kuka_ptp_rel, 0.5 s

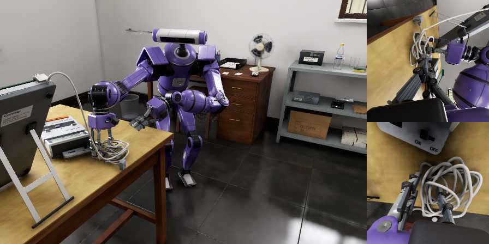R joints 91 64 -9 49 47 -98 141, 765 -521 802, 19 -6 -98, -47 87 -15, 48. L joints 99 16 -48 84 -139 41 -68, 672 -368 866, 41 -84 -35, 26 -25 93, 0. Torso joints 235. Camera 1815 -474 1376, -88 26 -40, 28 96 1

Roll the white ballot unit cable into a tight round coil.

R: PTP_REL {A1 -1.36, A2 0.84, A3 0.13, A4 1.68, A5 2.32, A6 0.15, A7 7.47}
R: GRIP(46.4)
L: PTP_REL {A1 7.00, A2 -6.36, A3 -4.00, A4 -16.59, A5 5.31, A6 -8.05, A7 -9.03}
